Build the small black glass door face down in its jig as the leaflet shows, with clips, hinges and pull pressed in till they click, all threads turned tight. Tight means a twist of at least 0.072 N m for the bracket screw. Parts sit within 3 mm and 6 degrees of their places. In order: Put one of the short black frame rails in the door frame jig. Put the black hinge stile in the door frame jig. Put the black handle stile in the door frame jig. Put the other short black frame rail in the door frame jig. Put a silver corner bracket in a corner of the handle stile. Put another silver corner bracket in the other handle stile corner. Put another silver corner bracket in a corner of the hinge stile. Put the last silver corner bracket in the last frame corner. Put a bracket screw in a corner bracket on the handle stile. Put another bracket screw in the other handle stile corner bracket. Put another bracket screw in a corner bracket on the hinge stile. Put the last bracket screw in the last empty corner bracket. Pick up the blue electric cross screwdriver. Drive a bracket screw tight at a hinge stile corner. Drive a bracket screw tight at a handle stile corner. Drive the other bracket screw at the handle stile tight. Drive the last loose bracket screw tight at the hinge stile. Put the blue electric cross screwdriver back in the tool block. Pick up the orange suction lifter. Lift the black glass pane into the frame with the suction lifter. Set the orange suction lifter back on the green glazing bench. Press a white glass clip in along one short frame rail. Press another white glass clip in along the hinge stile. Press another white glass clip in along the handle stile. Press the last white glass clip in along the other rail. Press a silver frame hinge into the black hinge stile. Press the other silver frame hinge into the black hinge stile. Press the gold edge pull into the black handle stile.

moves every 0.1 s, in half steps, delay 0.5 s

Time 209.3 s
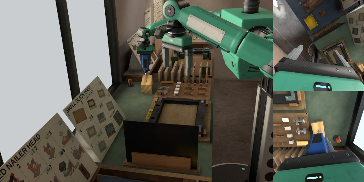C524 R502665714500600498400501508042e584590754 L528593494501600500443500582110e598573443

hold
R502496499
hold
R502498499500500500516
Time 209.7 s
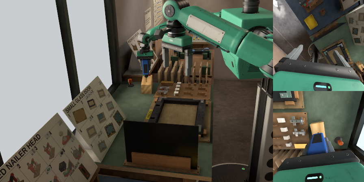C524 R502673714500600498400501508042e583592754 L528593494501600500443500582110e598573443

hold
hold
hold
R502494499
R503474501
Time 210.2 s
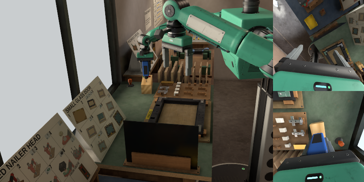C524 R502675714500600498400501508043e583593754 L528593494501600500443500582110e598573443

R503446501
R504422500e507474505
R504410498
R501420502501504502500
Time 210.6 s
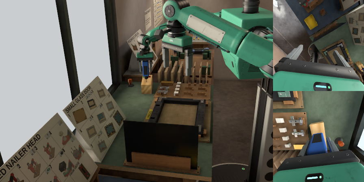C524 R502674714501600498400501508058e583593754 L528593494501600500443500582110e598573443

R498438505500508500500
R486456516500512500500
R470466529500518500495
R451478545500528500500
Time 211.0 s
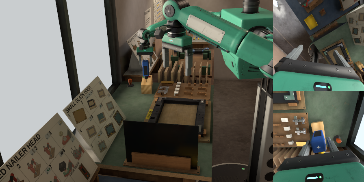C524 R502660714500600498400500508058e585588755 L528593494501600500443500582110e598573443

R436486559500534500497
R433496563500534500500
R436504559500532500500
R445514550503528501500
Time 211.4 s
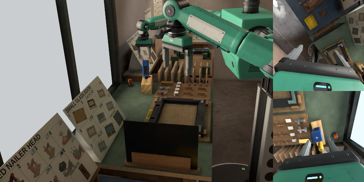C524 R500651717500600498401500515056e585586755 L528593494500600500443500582110e598573443

R453524544503526501496
R461540538501526502500e459508476
R467554532501528502500
R472568525501530502500
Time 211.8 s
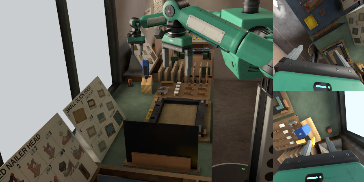C524 R485649730500600498408501540050e576586750 L528593494501600500443500582110e598573443

R479582520502532499500
R483594515502534499500
R489602510503538501500
R496602504501538502500
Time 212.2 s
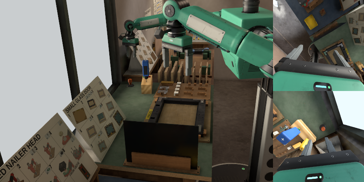C524 R476657739500600499418500557046e568588746 L528593494500600500443500582110e599572443

R501592502501532502500
R502570499500520500500
R502546499
R501522497501502502500
